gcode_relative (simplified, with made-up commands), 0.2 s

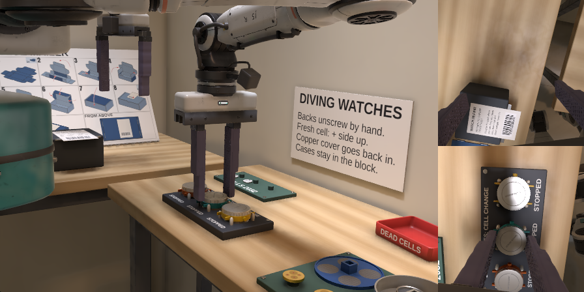R 403 -143 42, 0 0 -100, -90 43 -1, 44. L 526 234 181, 0 0 -100, 0 -100 0, 128. Base. Camera -191 -619 277, 77 61 -20, 62 -78 3

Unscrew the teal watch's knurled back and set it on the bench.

T1 G91 G1 X0.0 Y0.0 Z0.0 A-0.1 B0.2 C23.6 S34.0
